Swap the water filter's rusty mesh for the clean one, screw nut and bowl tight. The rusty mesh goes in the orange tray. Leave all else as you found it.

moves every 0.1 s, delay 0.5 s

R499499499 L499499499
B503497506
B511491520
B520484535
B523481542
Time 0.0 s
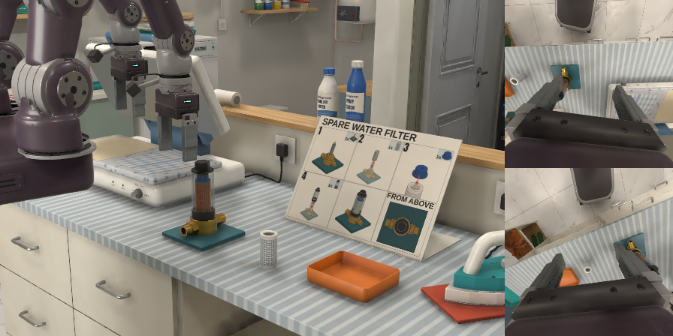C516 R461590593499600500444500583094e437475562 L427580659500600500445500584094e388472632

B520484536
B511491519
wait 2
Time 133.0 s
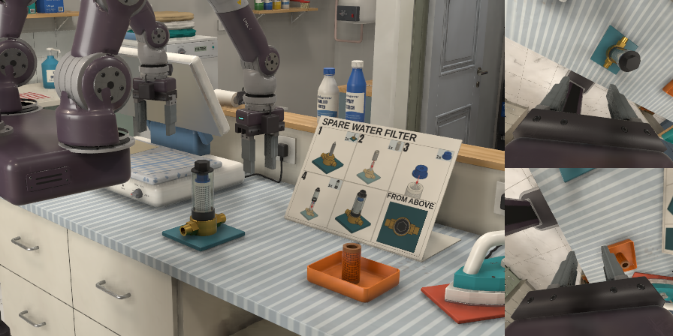C516 R503602606499600501580500559046e470492573 L442592658501600501590500457071e406481634

hold
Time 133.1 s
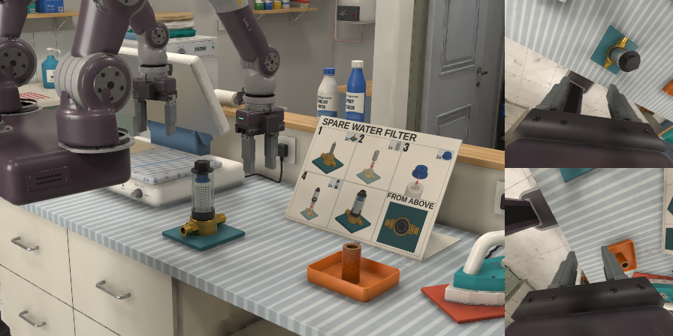C516 R503602606499600501580500559046e470492573 L442592658501600501590500457071e406481634

done
